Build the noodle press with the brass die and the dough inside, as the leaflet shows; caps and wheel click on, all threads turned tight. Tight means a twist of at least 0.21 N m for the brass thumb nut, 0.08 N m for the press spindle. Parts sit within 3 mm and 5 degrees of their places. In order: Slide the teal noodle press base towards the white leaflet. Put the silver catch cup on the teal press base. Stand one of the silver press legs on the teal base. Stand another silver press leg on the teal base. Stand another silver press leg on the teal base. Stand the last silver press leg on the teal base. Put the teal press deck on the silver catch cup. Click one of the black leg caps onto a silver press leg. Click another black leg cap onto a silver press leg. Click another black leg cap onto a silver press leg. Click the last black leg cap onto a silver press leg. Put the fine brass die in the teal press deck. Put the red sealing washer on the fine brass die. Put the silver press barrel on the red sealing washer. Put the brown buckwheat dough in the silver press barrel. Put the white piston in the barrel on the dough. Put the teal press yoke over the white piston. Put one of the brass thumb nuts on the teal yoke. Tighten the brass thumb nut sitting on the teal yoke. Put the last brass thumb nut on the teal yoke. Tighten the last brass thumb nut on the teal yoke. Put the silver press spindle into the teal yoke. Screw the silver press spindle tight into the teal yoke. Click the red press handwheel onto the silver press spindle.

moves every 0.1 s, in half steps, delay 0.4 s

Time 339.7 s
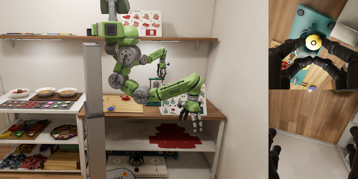C517 R584625492500600500468500595126t518426647i518574647m482574647r482426647e516589515 L573610718500600501555501417026t518521646i518479647m482493642r482507642e517560665

L516500497502380498500t500501500m500489503r500511503
L514498499502380498500t500498500m500493502r500507502
L513496503500382498500m500496501
L512496508500382498500
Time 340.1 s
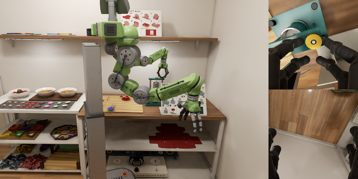C517 R584625492500600500468500595126t518426647i518574647m482574647r482426647e516589515 L576609716499600501599501488037t518528646i518475647m482482645r482518645e520561665

L511498512500380500500
L507498515502380500500m500499500r500501500
L503498516502380500500
L499498515502380498500
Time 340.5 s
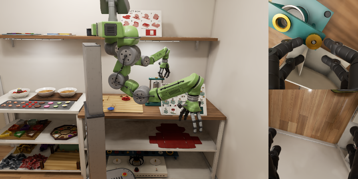C517 R584625492500600500468500595126t518426647i518574647m482574647r482426647e516589515 L580609717500600500574500567036t518526646i518474647m482475647r482525646e523561666

L495496515502380498500
L491498514502382498500
L487496515502380498500
L484498512500380498500
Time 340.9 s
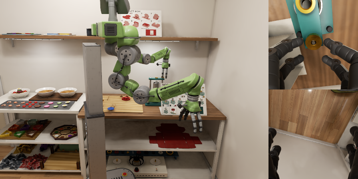C517 R584625492500600500468500595126t518426647i518574647m482574647r482426647e516589515 L582610720499600501508500600035t518526646i518474647m482474647r482526646e524557668

L483498508500380498500
L480498504500382500500
L478498501500382500500
L479496496502380500500
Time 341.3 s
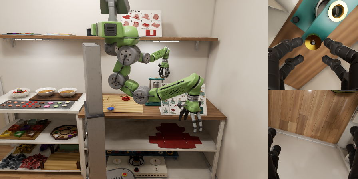C517 R584625492500600500468500595126t518426647i518574647m482574647r482426647e516589515 L580610724500600501422499563035t518526646i518474647m482474647r482526646e523555671

L480498492502380500500
L481498488500382498500
L482502485500382498500
L486504485500388500500
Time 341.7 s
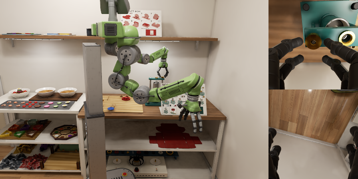C517 R584625492500600500468500595126t518426647i518574647m482574647r482426647e516589515 L577610725499600501400500492035t518526646i518474647m482474647r482526646e522557671

L492504490500428500500
L494502493
L497498497500496500500
hold
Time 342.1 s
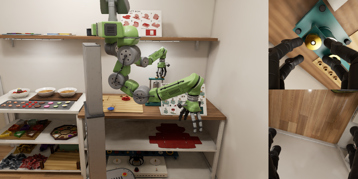C517 R584625492500600500468500595126t518426647i518574647m482574647r482426647e516589515 L573610722500600501448501414035t518526646i518474647m482474647r482524646e519565669

hold
Lt500498500i500503500m500503500r500498500
Lt500492500i500509500m500508500r500492500
L498498498500502500500t500493500i500506500m500506500r500494500
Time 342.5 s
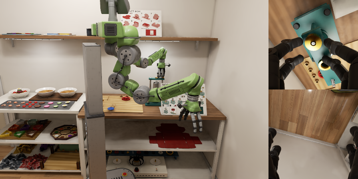C517 R584625492500600500468500595126t518426647i518574647m482574647r482426647e516589515 L573610722499600501459500409035t518526646i518474647m482474647r482525646e519566669

L498498498500510500500t500490497i500516495m500515495r500485495
L501498504500548500500t500477489i500534482m500533483r500467483
L506498509500590500500t500465479i500548466m500546468r500454468
L510496510500614500500t500464477i500550463m500538471r500462471
L512496508500618500500t500463477i500550463m500535474r500466474
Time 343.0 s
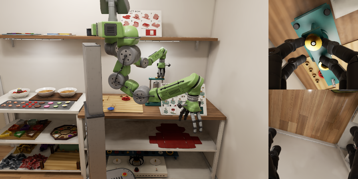C517 R584625492500600500468500595126t518426647i518574647m482574647r482426647e516589515 L573610722499600501457500410024t518520646i518480647m482482646r482518646e519566669

L513496503500618500500r500466475
L514496499500616500500t500464478
L516496497500616500500
L515496493500618500500
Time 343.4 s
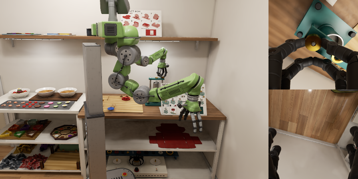C517 R584625492500600500468500595126t518426647i518574647m482574647r482426647e516589515 L575611724499600500412500452019t518517645i518482645m482495640r482504639e520562670

L514496487500618500500
L511496485500618500500
L508496482500618502500
L504496481500618502500e506510489
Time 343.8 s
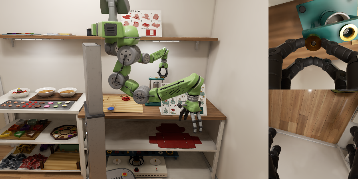C517 R584625492500600500468500595126t518426647i518574647m482574647r482426647e516589515 L579611724499600501410499544019t519517645i518482645m482495641r482504640e523555671

L499496478500618500500e502520489
L495496479498618500500e499518488
L493496479500618502500e498516490
L489496480500618502500e496520491
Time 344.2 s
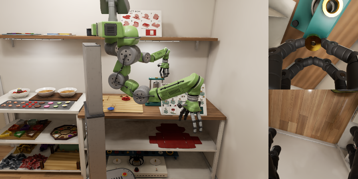C517 R584625492500600500468500595126t518426647i518574647m482574647r482426647e516589515 L581611721499600501474499597019t519517645i518482645m482495641r482504640e524555669

Re504502499 L486496483500618502500e494516491
L482496485498618500500
L481496488498618500500
L478496493500616502500
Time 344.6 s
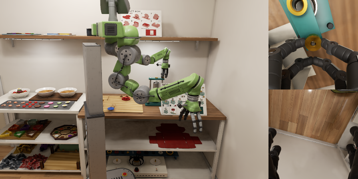C517 R584625492500600500468500595126t518426647i518574647m482574647r482426647e515589515 L581611718500600501555499583019t519517645i518482645m482495641r482504640e523561667

L481496496500604502500
L481496498500592500500
L484496499500584500500
L484496501500578500500
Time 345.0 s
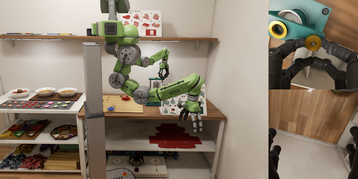C517 R584625492500600500468500595126t518426647i518574647m482574647r482426647e516589515 L578611716500600500597500524019t519517645i518482645m482495641r482504640e521563666

L490496500500550502500
L494496499
hold
hold
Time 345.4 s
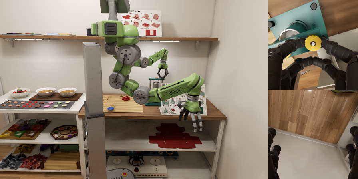C517 R584625492500600500468500595126t518426647i518574647m482574647r482426647e516589515 L575611716500600500589500454019t519517645i518482645m482495641r482504640e519564665

Lt500480491i500529486m500520489r500481489
Lt500501500i500501500m500501500r500499500
Li500499500m500499500r500501500
Lt500501500i500499500
Lt500501499i500499499m500499499r500501499
Li500498500m500499500r500501500
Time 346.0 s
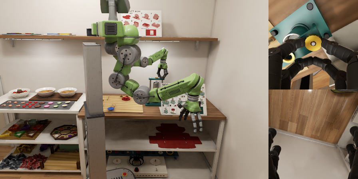C517 R584625492500600500468500595126t518426647i518574647m482574647r482426647e516589515 L575611716499600501584501446021t519518645i518481646m482495642r482505641e519563665

Lt500507500i500493500m500487503r500513503
Lt499508501i500493501m500485504r500516504
Li500495501m500485504r500516504
Lt500501501m500490503r500510503
Lr500506502
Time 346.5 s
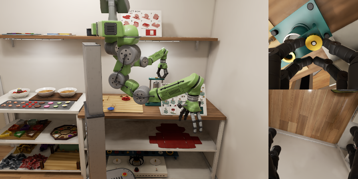C517 R584625492500600500468500595126t518426647i518574647m482574647r482426647e516589515 L574611716499600501585501447028t519523645i518478646m482491642r482509642e519563665

Lm500496501
Lt500499500
hold
hold
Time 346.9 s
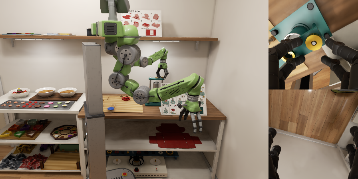C517 R584625492500600500468500595126t518426647i518574647m482574647r482426647e516589515 L574611716499600501585501447038t519528646i518473647m482475647r482525646e519563665

hold
L498494498t500499500i500501500m500501500
L500492498500492498500
L505492495500454498500
L511496494500410500500
L515500495500386500500
L514504497502390500500
L508504498502430500500
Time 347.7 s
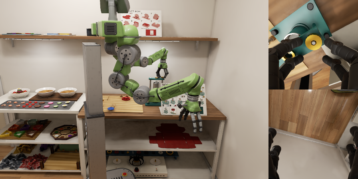C517 R584625492500600500468500595126t518426647i518574647m482574647r482426647e516589515 L575610716500600501587500451036t519526646i518474647m482474647r482526647e519563665

hold
L498498498500496498500
hold
L496498499500500500500
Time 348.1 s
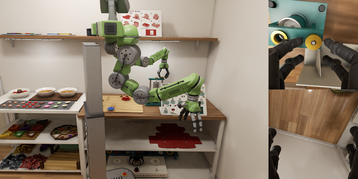C517 R584625492500600500468500595126t518426647i518574647m482574647r482426647e516589515 L578611716499600501597501523036t519526646i518474647m482474647r482526647e521563665

Lt500498500i500503500m500503500r500497500
Lt500492500i500508500m500509500r500492500
Lt500489500i500512500m500511500r500488500
Lt500496499i500507498m500507498r500493498
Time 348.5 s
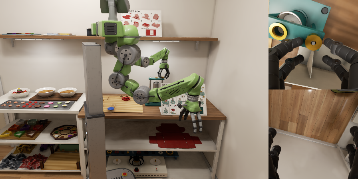C517 R584625492500600500468500595126t518426647i518574647m482574647r482426647e516589515 L578611716500600501596500528036t519526646i518474647m482474647r482526647e521563665

L495498497500506500500t500484493i500524489m500524489r500476489
L493498497500524500500t500470483i500542473m500539474r500461475
L491496498500542500500t500463477i500549464m500543467r500457467
L489496496500552500500m500534474r500466474
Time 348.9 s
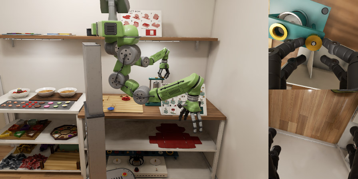C517 R584625492500600500468500595126t518426647i518574647m482574647r482426647e516589515 L578611716499600501596500528023t519520647i518480647m482482647r482518647e521563665

L489494498500552500500t499463478i500550464m500535474r500465474
L491494498500534500500
Li500550463
Lm500535473r500465473
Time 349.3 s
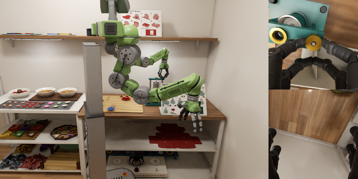C517 R584625492500600500468500595126t518426647i518574647m482574647r482426647e516589515 L578611716499600500599501513020t519518645i518482645m482496640r482505640e521563665

hold
hold
hold
L491494498502534500500
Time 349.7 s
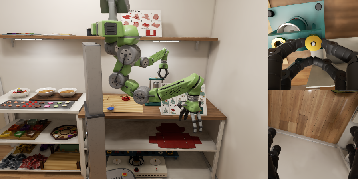C517 R584625492500600500468500595126t518426647i518574647m482574647r482426647e516589515 L576611716499600500599501488019t519518645i518482645m482496641r482505641e520563665

L486494501502568500500
L484494503500584500500
L486494503500578500500
L490494502500550500500
hold
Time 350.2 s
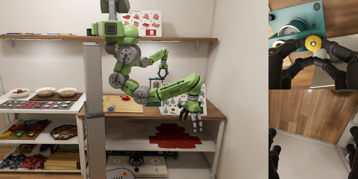C517 R584625492500600500468500595126t518426647i518574647m482574647r482426647e516589515 L575611716499600501594501466019t519518645i518482645m482496641r482505641e519564665

L498494498502506500500
hold
hold
hold
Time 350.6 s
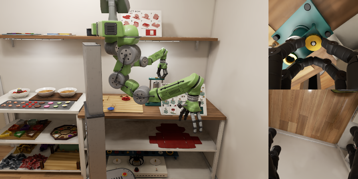C517 R584625492500600500468500595126t518426647i518574647m482574647r482426647e516589515 L574611717499600500576501435019t520518645i518482645m482496641r482505641e518563665

hold
hold
L495492497
hold
L498492498
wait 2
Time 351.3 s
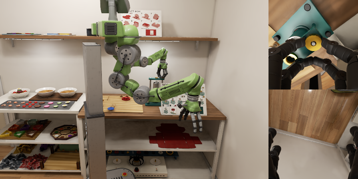C517 R584625492500600500468500595126t518426647i518574647m482574647r482426647e516589515 L574611717499600501576501435019t520518645i518482645m482496641r482505641e518563665

Lt499480491i501529486m500520488r500480488
Lt500499500i500501500m500501500r500499500
Lt500501500i500499500m500499500r500501500
Lt500501500i500499500m500499500r500501500
Lt500501499i500499499m500499499r500501499
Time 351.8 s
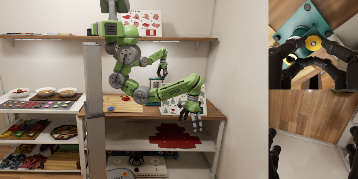C517 R584625492500600500468500595126t518426647i518574647m482574647r482426647e516589515 L574611717499600501576501435020t520518645i518482645m482496641r482505641e518563665

Lt500502499i500499499m500499499r500501499
Lt499509500i500491500m500485503r500514503
Lt499515500i500485500m500476504r500523504
Lt499517501i500484501m500473505r500526505
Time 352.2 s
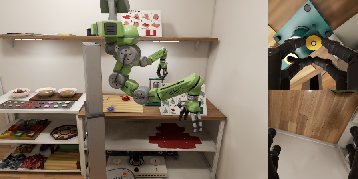C517 R584625492500600500468500595126t518426647i518574647m482574647r482426647e516589515 L574610717500600501575501434025t520521646i518479646m482493642r482507642e518562665

Lt499510501m500480503r500520503
hold
Lm500491501
Lm500490501r500503500
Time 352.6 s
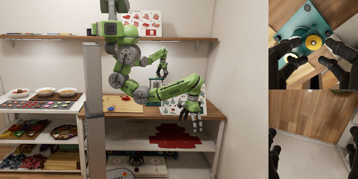C517 R584625492500600500468500595126t518426647i518574647m482574647r482426647e516589515 L574610717500600501575501434051t519534646i518467646m482474645r482526645e518562665

Lm500489501
Lm500488501
L494500499m500487501
L494486499m500487501
L492464500m500486501
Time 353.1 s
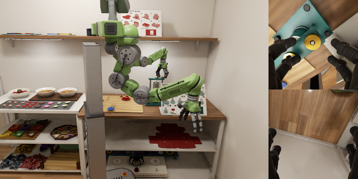C517 R584625492500600500468500595126t518426647i518574647m482574647r482426647e516589515 L574610716500600501575501434060t518539647i518462647m482467646r482538647e518562665

L486450501500496500500m500494500
L471454500500492500500m500504500
L446472497498484500500m500507500
L418488499498476500500
L396500500500468500500
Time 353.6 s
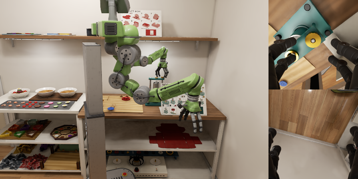C517 R584625492500600500468500595126t518426647i518574647m482574647r482426647e516589515 L574607716500600501575501434060t518539647i518462647m482456647r482538647e518561665

L382504501500464500500
L379506500498464500500
L381506499498464500500
L387516500498464502500
